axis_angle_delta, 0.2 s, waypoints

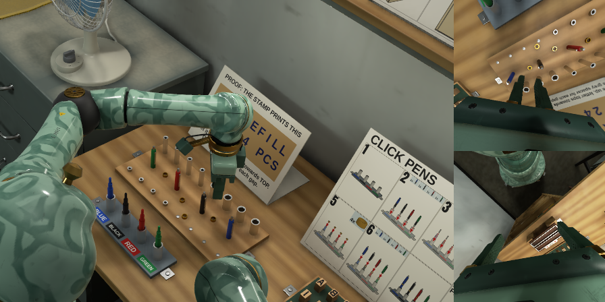R 349 7 243, 0 0 -100, 0 100 0, 110. L 460 489 115, -2 -1 -100, 16 99 -1, 22. Base. Camera 166 -477 1159, 22 70 -68, 97 -21 10

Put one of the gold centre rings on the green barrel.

right position: 0.0 0.0 0.0
left position: 0.1 0.1 -4.4; rotation: 0.58 -0.66 -0.48 0.7
base: 0.0 0.0 0.0
